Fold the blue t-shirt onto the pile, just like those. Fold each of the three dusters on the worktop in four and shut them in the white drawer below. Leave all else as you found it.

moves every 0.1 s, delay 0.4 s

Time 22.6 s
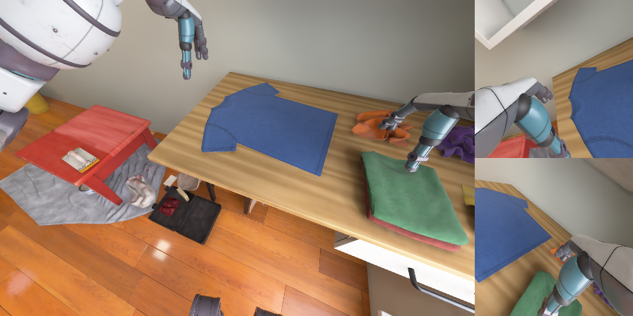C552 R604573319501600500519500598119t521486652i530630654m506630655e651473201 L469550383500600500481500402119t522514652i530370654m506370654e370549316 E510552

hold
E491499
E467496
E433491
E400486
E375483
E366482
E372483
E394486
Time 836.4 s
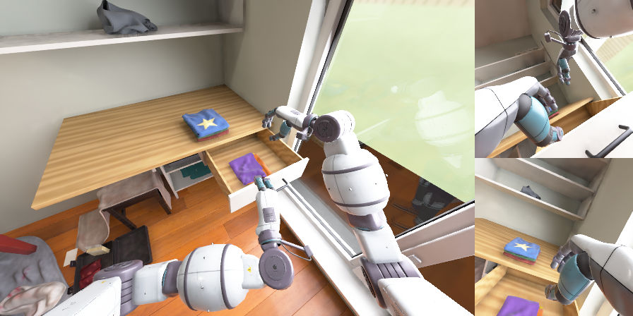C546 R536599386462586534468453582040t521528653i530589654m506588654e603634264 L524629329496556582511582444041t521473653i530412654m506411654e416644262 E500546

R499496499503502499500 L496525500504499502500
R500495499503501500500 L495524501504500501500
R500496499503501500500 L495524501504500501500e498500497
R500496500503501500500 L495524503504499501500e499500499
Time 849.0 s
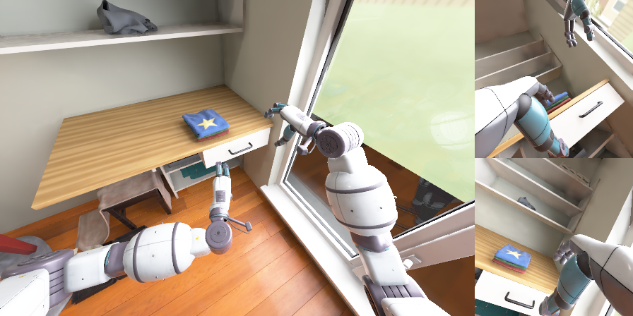C546 R537593380466578552472439574100t521498653i530618654m506618655e603639254 L486640353494558581504582442100t521502653i530382655m505382655e379623265 E500546

done
